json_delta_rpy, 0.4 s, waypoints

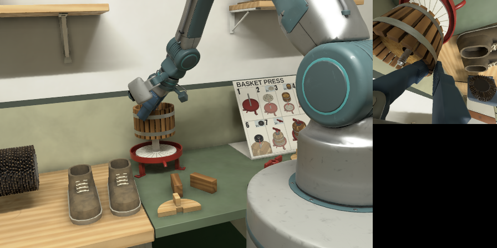R 667 229 208, 47 43 -77, -76 64 -11, 10. Base. Camera -412 389 470, 93 -26 -26, -28 -96 -4

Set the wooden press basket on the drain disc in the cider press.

{"arm": {"position": {"x": -0.5, "y": -0.2, "z": -27.3}, "rotation": {"roll": -0.5, "pitch": -0.6, "yaw": 0.0}, "grip": 0.00}, "base": {"forward": 0.2, "left": 0.1, "turn_left": 0.0}}
